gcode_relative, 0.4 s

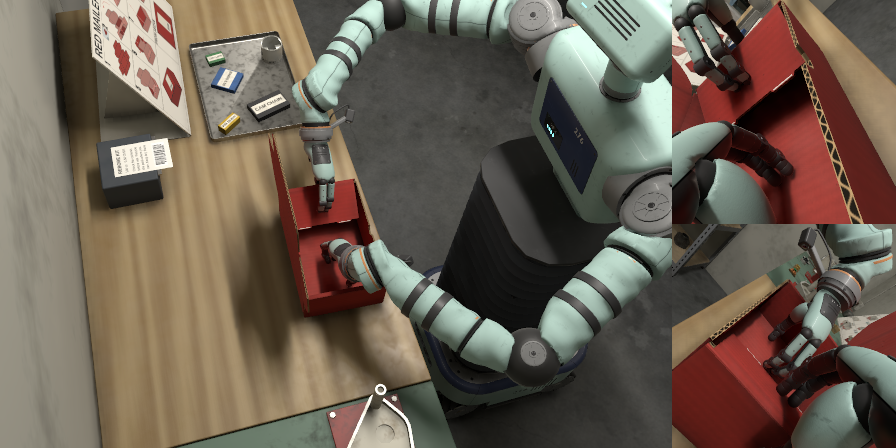R 540 -100 61, 12 15 -98, 8 98 16, 48, tips 13 13 105, 18 73 105, 3 74 105. L 539 48 14, 2 -1 -100, -30 95 -1, 49, tips 12 -8 103, 18 -68 105, 4 -70 105. Base. Camera 798 652 1216, -20 -50 -85, -96 28 6

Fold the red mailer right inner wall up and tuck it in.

T1 G91 G1 X0.9 Y-4.7 Z-3.9 A-3.8 B-3.5 C0.6 S41.5
T1 M100 (thumb) -0.5 3.2 0.0
T1 M100 (index) 0.0 1.1 -0.1
T2 G91 G1 X0.0 Y0.0 Z0.0 A0.0 B0.0 C0.0 S46.9
